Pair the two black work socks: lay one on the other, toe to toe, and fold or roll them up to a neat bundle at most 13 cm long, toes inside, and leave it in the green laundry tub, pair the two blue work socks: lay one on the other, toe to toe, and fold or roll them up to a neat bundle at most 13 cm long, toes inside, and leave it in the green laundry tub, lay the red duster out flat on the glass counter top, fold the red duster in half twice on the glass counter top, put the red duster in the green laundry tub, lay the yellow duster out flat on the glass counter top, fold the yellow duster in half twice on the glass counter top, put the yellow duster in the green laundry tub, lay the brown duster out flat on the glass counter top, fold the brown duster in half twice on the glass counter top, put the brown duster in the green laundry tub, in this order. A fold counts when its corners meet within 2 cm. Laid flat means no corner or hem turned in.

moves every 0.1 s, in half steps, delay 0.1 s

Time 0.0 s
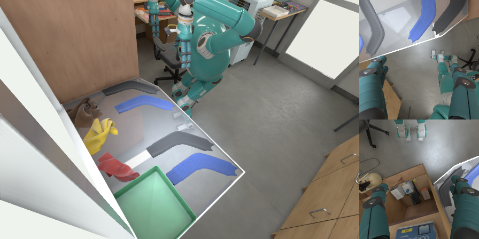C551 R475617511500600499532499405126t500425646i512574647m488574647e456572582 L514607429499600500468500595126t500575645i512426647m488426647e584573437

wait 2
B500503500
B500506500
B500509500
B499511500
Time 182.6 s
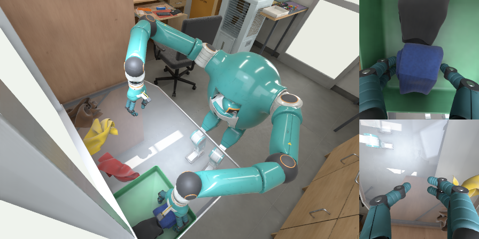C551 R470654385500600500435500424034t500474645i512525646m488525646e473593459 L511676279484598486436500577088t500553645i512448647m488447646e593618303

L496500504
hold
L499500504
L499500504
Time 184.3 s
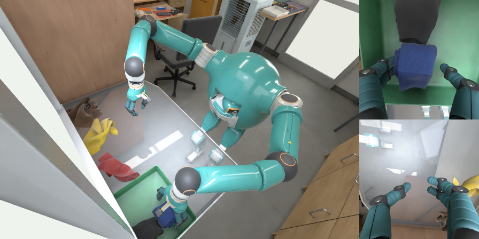C551 R470654385500600500435500424034t500474645i512525646m488525646e473593459 L510672282484598487436500577088t500553645i512448647m488448646e593615304

L506458503
L506452506
L506446506
L506446506
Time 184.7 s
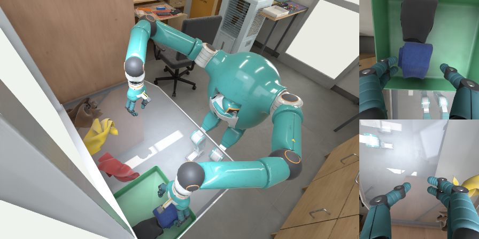C551 R470654385500600500435500424034t500474645i512525646m488525646e473593459 L511662282484598487436500577088t500553645i512448647m488448646e594610304

L506464503
hold
hold
hold
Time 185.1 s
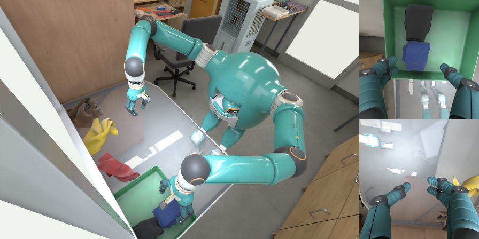C551 R470654385500600500435500424034t500474645i512525646m488525646e473593459 L512656283484598487436500577088t500553645i512448647m488448646e594608304

hold
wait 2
R497500492499492501500t500494500i500506500m500506500 L493500507500498503500t500495500i500505500m500506500
R494500480499486504500 L486500517500496503500t500488500i500512500m500513500
R491502472497480506500 L482500524501494504500i500512500m500513500
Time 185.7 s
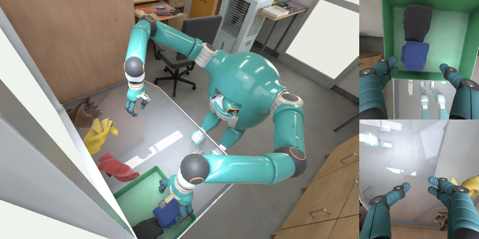C551 R469654383499600500439499421042t500470645i512529646m488529646e473593457 L510656285483598487435499576078t500548646i512453647m488453646e593608304

R490502468496476507500 L479498527501492504500t500492500i500512500m500512500e490494507
R489500463496472510500 L476498530500490506500t500496500i500512500m500512500e489490509
R490500459496468510500 L473498535501488507500t500496500i500505500m500505500
R487500456496468510500 L472498537501488507500t500495500i500505500m500505500
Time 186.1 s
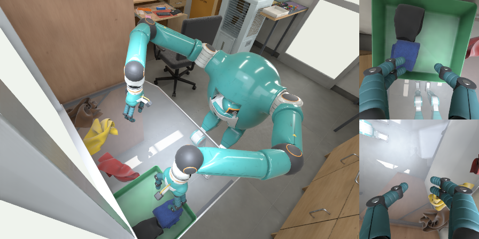C551 R466654375493600496457493410045t500468645i512531646m488531646e473593452 L505655291480597486429496571056t500540646i512466647m488467646e591607306

R487504453496466510500 L470500538501488507500t500495500i500503500
R486502452494464511500 L469498540501488507500t500495500
R486504452494464511500e504500470 L468498541501488507500t500499500i500501500m500501500
R487502453496464510500 L469498540501488507500t500495499i500504499m500504499
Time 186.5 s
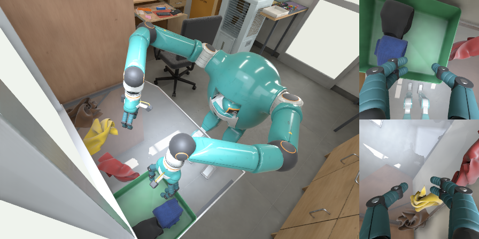C551 R464655366488599491479488403045t500468645i512531646m488531646e474595447 L499655298477596485424492565049t500534646i512469647m488469646e588607308

R487500453496464510500 L469498540503488508500t500497500i500501500m500501500
R487504456496466510500 L470500538501488507500t500496500i500503500m500503500
R487502459496468510500 L472498537501490507500t500500501i500499500m500499500
R487502462496472510500 L476498533503490506500t500501500i500499500m500499500
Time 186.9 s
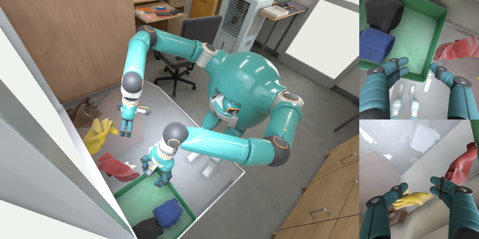C551 R461655356484597484506485401045t500468645i512531646m488531646e475596440 L492655307473595484419487558043t500531645i512471646m488471646e583606311

R490500465494474509500 L479498530501490504500t500501500
R491502472496478507500 L482498524501492504500
R493502479497484506500 L485500518501494504500
R496500487 L490500510
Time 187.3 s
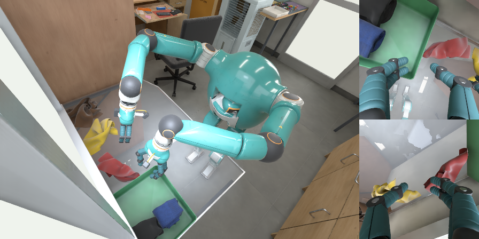C551 R459656349481596479525483405045t500468645i512531646m488531646e475598436 L488654313471594483416483552045t500532646i512470646m488470646e579606314

R500500494499496501500
R500500500
R499500501500500500500
hold
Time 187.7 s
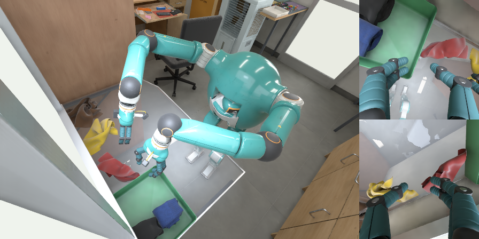C551 R458656348481596477527483405045t500468645i512531646m488531646e475598435 L487654314470594483416483551045t500532646i512470646m488470646e578606315

R501500501 L500500500500498500500t500504500i500495500m500495500
R504500504499498501500 L494502500503488503500
R507498510 L489502500507476504500
R509498514497496503500 L487504501508470503500t500502500
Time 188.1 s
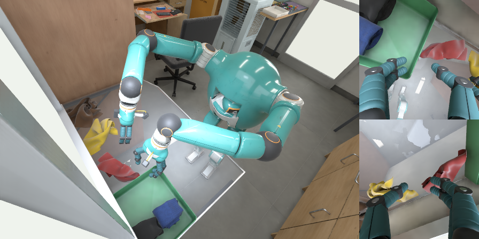C551 R459656349481595477528483406045t500468645i512531646m488531646e475598436 L486655314470594483413481546052t500535646i512466646m488466646e578606315

R509500517497496503500 L486504503508470503500
R511500520496494501500e496492527 L484504501510470504500
R511500523496494501500 L486504500510470504500
R513500524496494504500 L486504503510470504500
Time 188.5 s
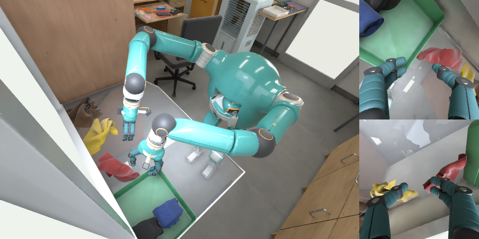C551 R461655353480594474532481407045t500468645i512531646m488531646e474597441 L483656314472594483406476523054t500536645i512465646m488466646e575607318

R513498524496494504500 L484504501507470504500
R514498525494492503500 L484506501507470504500
R516500527494492503500 L486504500510470504500
R517500528496492504500 L487504501510470504500
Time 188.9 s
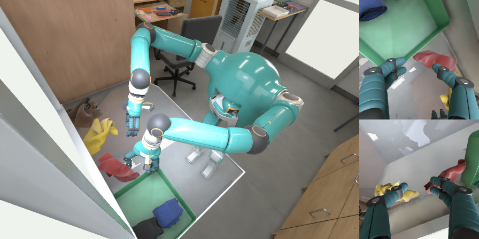C551 R464655358478593469537478410045t500468645i512531646m488531646e473596449 L480657314473595483404472500054t500536645i512465646m488466646e571608322

R517500528494492506500 L486504500508470503500
R517498531494492506500 L484504501507470504500
R517500531494492503500 L484504501509470506500
R517500531494492503500 L487506501510470504500
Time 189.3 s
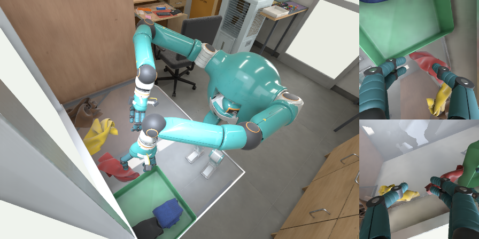C551 R468655364477590464543476413045t500468645i512531646m488531646e472596458 L477657314473595483408470477054t500536645i512465646m488466646e568609326

R516500530494492506500 L489510500510470504500
R517498528494492506500e504494541 L489516500507472504500
R517498528494492503500 L492520497506474503500
R517500528494492503500 L492524497507474501500
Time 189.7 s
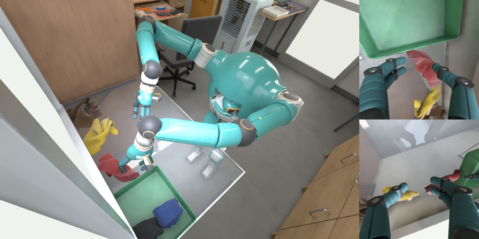C551 R471655370476588458549474417045t500468645i512531646m488531646e473596466 L475660314474595484416469455054t500536645i512465646m488466646e565611329

R516502530496492504500 L493526496508476503500
R514500528496492504500 L493526499508476503500
R514498525496492504500 L496526496506476503500
R514500523494494503500 L496526499504486501500
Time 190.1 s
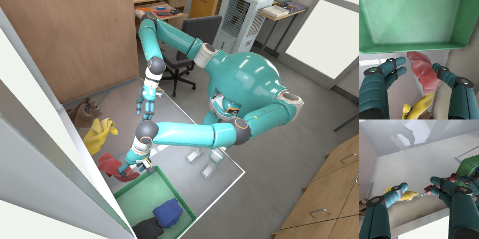C551 R475654377475585453556473422045t500468645i512531646m488531646e474597477 L473666314475596485428471437054t500536645i512465646m488466646e562615333

R513500521494494503500 L497522497
R511500520497494503500 L499520499500500500500
R511498517497496503500 L499520499
R509498514497496503500 L497520500
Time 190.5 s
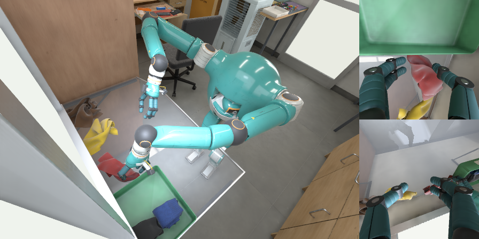C551 R477654381476583450559472424045t500468645i512531646m488531646e475597482 L473670313475596485429472435054t500536645i512465646m488466646e561617334

R507500513 L497520500
R503502508499498501500 L500512500
R500500503 L501504499
hold
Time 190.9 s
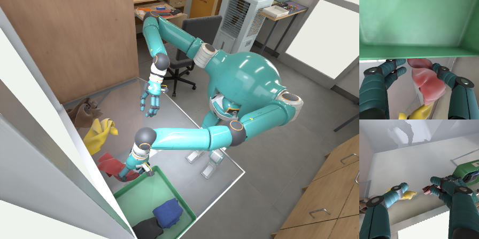C551 R478654383475582448561472426045t500468645i512531646m488531646e476598485 L473674313475596485429471436054t500536645i512465646m488466646e561619334

hold
L500506500
L499510499
L499508499
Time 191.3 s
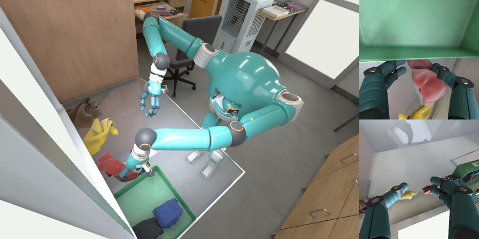C551 R478654383475582448561472426045t500468645i512531646m488531646e476598485 L473675313475596485429472436054t500536645i512465646m488466646e561619334

hold
hold
L500500500t500495500i500505500m500504500
L500502500
Lt500495500i500505500m500505500
